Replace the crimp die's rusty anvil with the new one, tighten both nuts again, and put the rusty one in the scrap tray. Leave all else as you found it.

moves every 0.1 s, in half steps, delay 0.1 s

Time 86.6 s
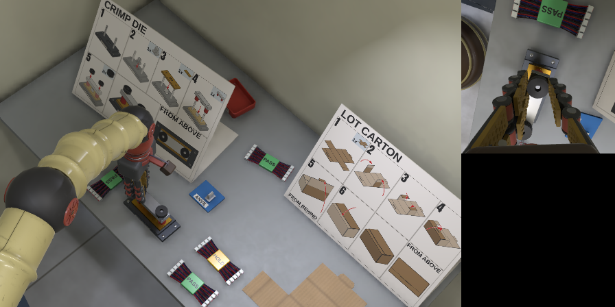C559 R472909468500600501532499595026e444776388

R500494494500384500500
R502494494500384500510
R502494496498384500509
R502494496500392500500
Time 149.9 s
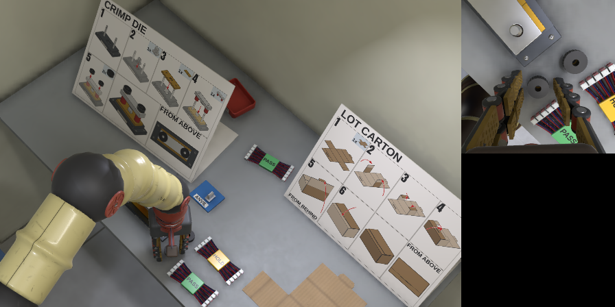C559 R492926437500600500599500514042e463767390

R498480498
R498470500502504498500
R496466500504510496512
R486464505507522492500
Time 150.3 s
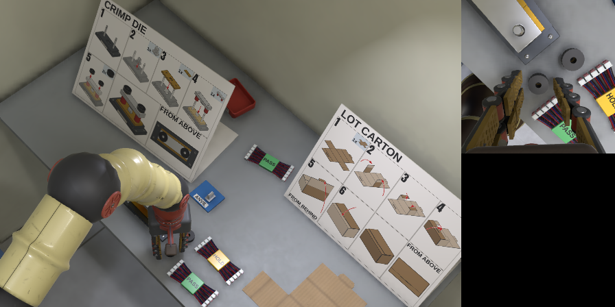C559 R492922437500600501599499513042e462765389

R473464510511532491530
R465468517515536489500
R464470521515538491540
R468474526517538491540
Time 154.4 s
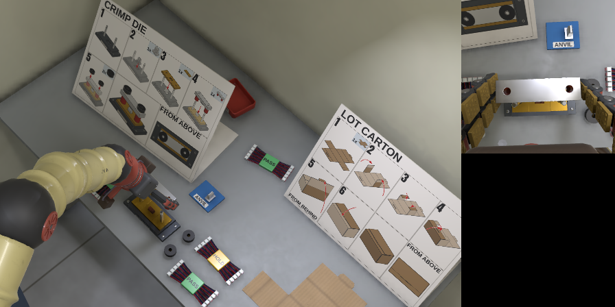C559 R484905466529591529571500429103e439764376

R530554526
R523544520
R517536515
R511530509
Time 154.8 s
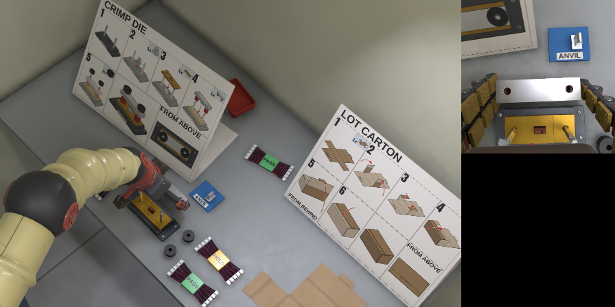C559 R490917472529591530571500429103e444774386

R506522504
R502514500
R500508498500500500512
R500504498
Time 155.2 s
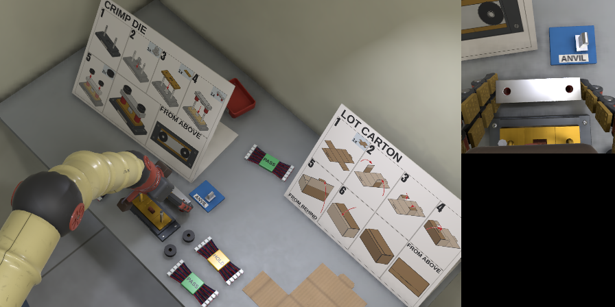C559 R491922473530591530571500430103e446780388

R500500498
hold
hold
hold
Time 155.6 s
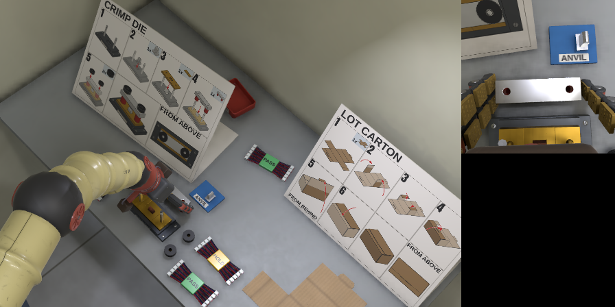C559 R491923473530591530571500430111e446780389

hold
hold
R500490498
R500482498
R500472498
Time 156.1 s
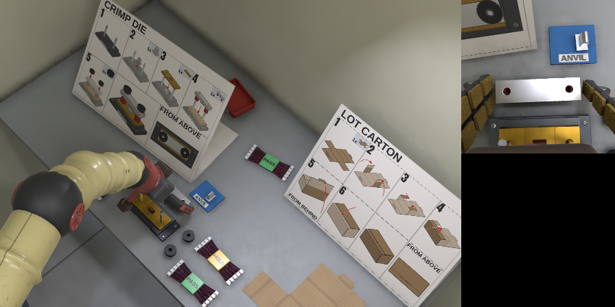C559 R491922474530591530571500430115e446780389

R498468496
R496466494498500502500
R491470489493500508500
R482484479485500515500
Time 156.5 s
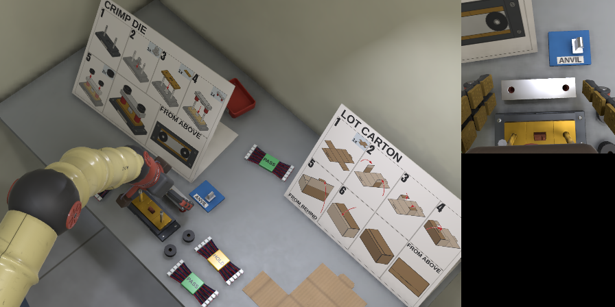C559 R491916473529591529571500430115e445775387

R472498468478500520500
R465510461474500524500
R463516459474500526500
R465520463474500526500
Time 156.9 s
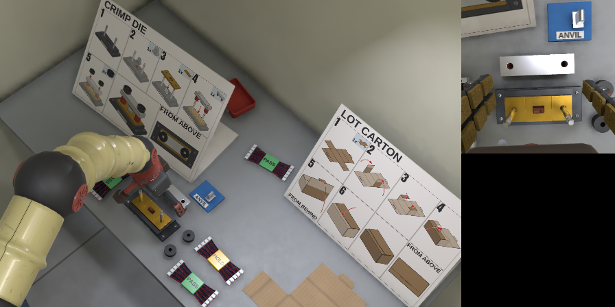C559 R485916467515598515571500430115e448769392

R472522470478502522500
R481520481485502517500
R491520487489500511476
R496514496
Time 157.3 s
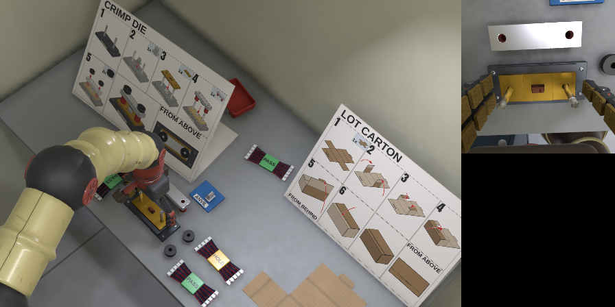C559 R479921462501600501571500429115e451772396

R500510496
R500504498
hold
hold
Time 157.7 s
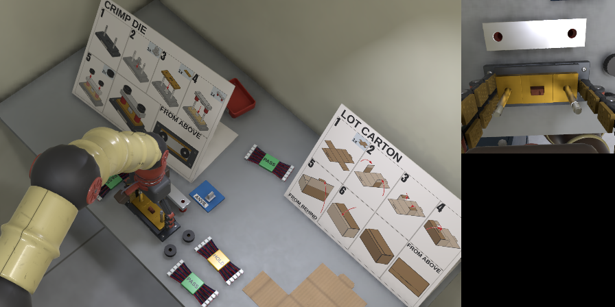C559 R479924462500600500571500429104e452775398

hold
R500488498
R500480498
R500468498
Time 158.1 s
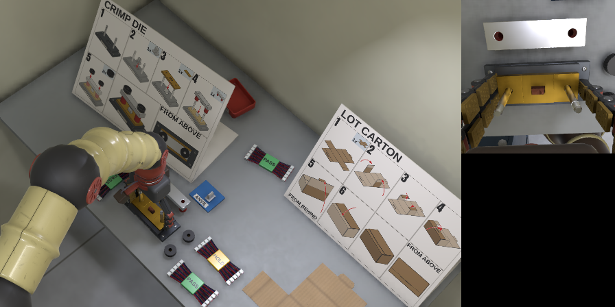C559 R479923462500600500571500429103e452774398

R500460498
R500454498
R500454498
R500454498
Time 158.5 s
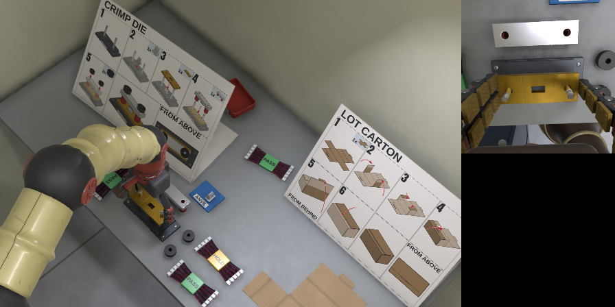C559 R479915462500600500571500429103e451770395

R500456498
R500454498
R498456496
R493466491
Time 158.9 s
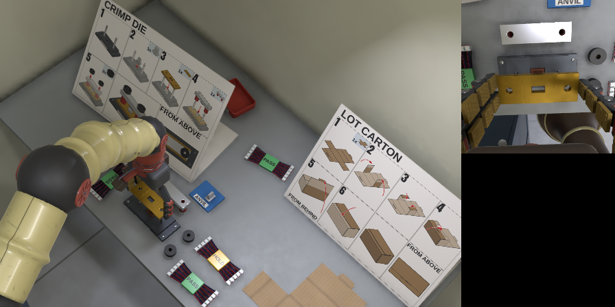C559 R479907461500600500571500429103e450765392

R485486485
R468520470
R453546458
R453562456
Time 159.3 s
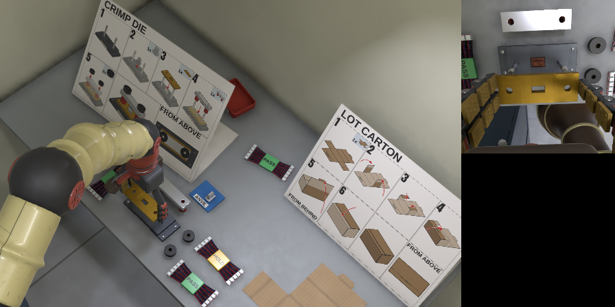C559 R475908457500600500571500429103e448762389

R462562465
R476558476
R487552485
R495540492
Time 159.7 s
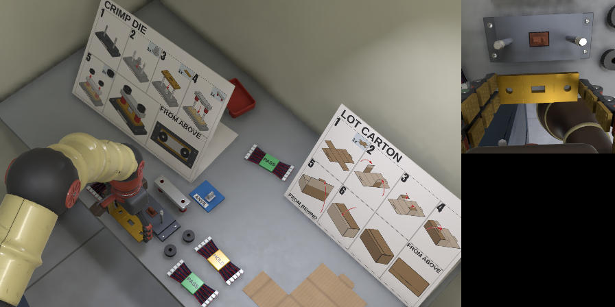C559 R467921451500600500571500429103e446767392

R498528494
R498516498
R500510498502500500511
R500504498
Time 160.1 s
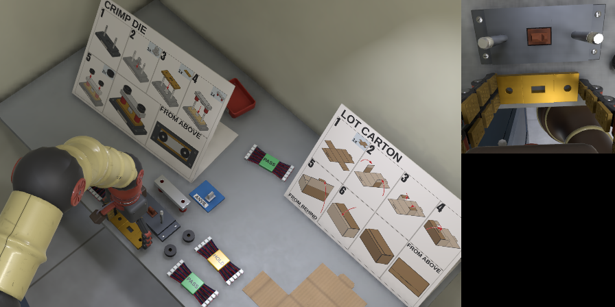C559 R467928451500600500571500429103e447771395

R500500496500500500500
hold
R500498498
hold
hold
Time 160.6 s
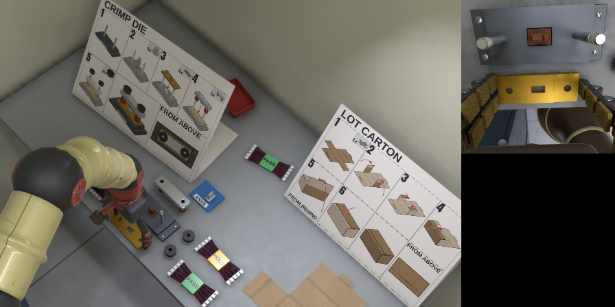C559 R467928451500600500571500429103e447772395

hold
hold
hold
hold
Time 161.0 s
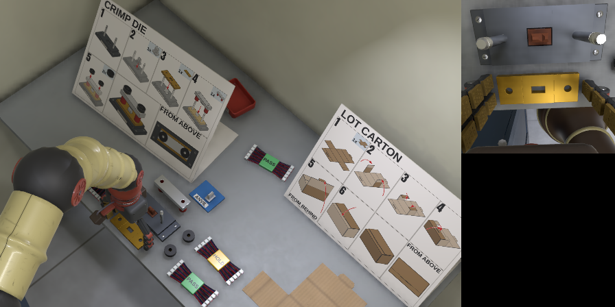C559 R467928451500600500571500429114e447772395

hold
R500488498
R500480498500496500493
R500468498500478500500
R500462500500458500475
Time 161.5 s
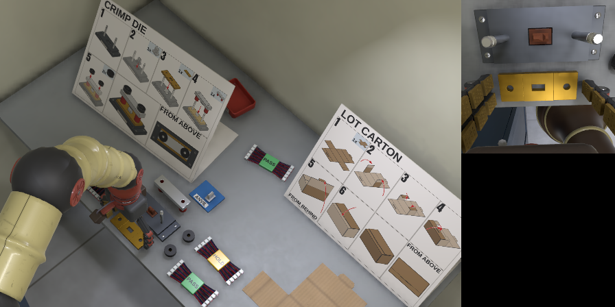C559 R467926451500600500573500431114e446771394

R498458504500450500500
R498462506500448500460
R497466510500448500463
R497468514500450502460
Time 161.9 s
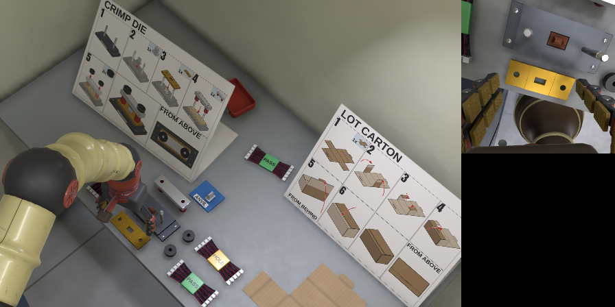C559 R466918452500600500592500462096e445766391

R499470520500450500461
R502472524500450500460
R508480525500450500461
R518488525500450500460
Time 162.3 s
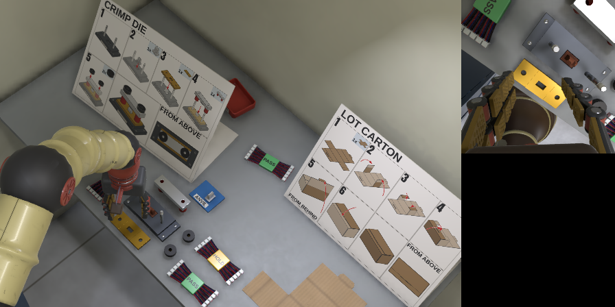C559 R466913457500600500600500498060e444764391

R527496520500448500464
R533502514500444500500
R539506509500438500500
R544510507502434500500
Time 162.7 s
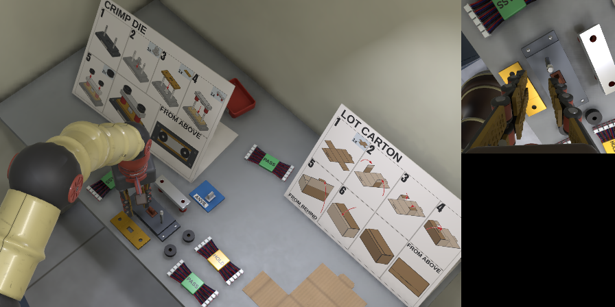C559 R472913461500600500593500537024e446766393

R540516503502440500500
R528522498500452500500
R516524497500472500500
R504524496500488498480
